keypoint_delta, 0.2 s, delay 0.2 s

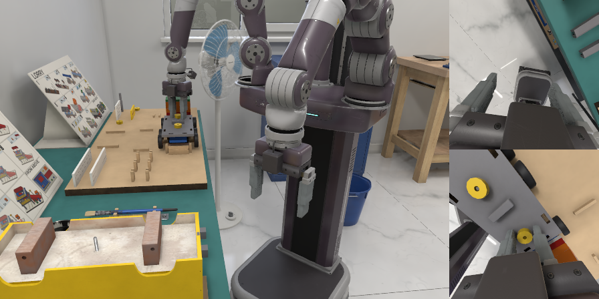R -165 379 1194, 0 100 0, -92 0 38, 33. L 110 359 582, 0 100 0, -79 0 62, 94. Base. Camera 483, 0 40 92, 100 -1 0

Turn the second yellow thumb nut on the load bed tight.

R500500499498500547502500457 L500500500500500500500500500 B500500500
